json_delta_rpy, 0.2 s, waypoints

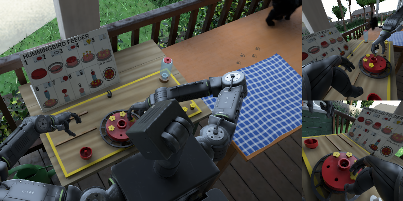R 437 -133 77, -23 32 -92, 91 40 -9, 32, tips 12 17 105, 20 62 105, 6 60 103, -8 34 55, -18 33 50. L 470 128 172, -32 -39 -87, -77 64 0, 50, tips 13 -8 104, 20 -71 105, 5 -70 105, -8 -34 55, -18 -33 50. Base. Camera -196 277 1281, 47 -36 -81, -51 -85 8

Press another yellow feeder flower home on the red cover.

{"right": {"position": {"x": -0.9, "y": -3.0, "z": 16.3}, "rotation": {"roll": -0.1, "pitch": 0.9, "yaw": -0.1}, "grip": 0.43, "thumb": {"thumb_x": 0.2, "thumb_y": 0.3, "thumb_z": 0.0}, "index": {"index_x": -0.2, "index_y": -0.8, "index_z": 0.0}, "middle": {"middle_x": -1.8, "middle_y": 5.8, "middle_z": 5.3}, "ring": {"ring_x": 0.0, "ring_y": 0.0, "ring_z": -0.6}, "little": {"little_x": 0.2, "little_y": 0.0, "little_z": 0.0}}, "left": {"position": {"x": 0.7, "y": -0.8, "z": 0.4}, "thumb": {"thumb_x": 0.1, "thumb_y": 0.3, "thumb_z": 0.0}, "index": {"index_x": 0.7, "index_y": -0.2, "index_z": -0.8}, "middle": {"middle_x": 0.0, "middle_y": -0.2, "middle_z": 0.0}, "ring": {"ring_x": 0.0, "ring_y": 0.0, "ring_z": 0.1}, "little": {"little_x": 0.2, "little_y": 0.0, "little_z": 0.1}}, "base": {"forward": -0.1, "left": 0.0, "turn_left": 0.0}}
